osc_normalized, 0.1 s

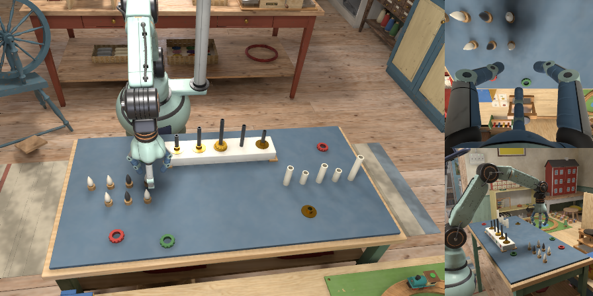R 508 5 165, 0 1 -100, 50 87 0, 58, tips 0 -37 146, 33 18 147, -32 18 147. Base. Camera 1187 59 913, -71 15 -69, 15 99 6

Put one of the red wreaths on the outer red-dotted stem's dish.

[0.100, -0.118, -0.061, 0.000, 0.000, 0.000, 0.19, 0.000, 0.000, 0.000, 0.000, 0.000, 0.000, 0.000, 0.000, 0.000, 0.000, 0.000, 0.000]
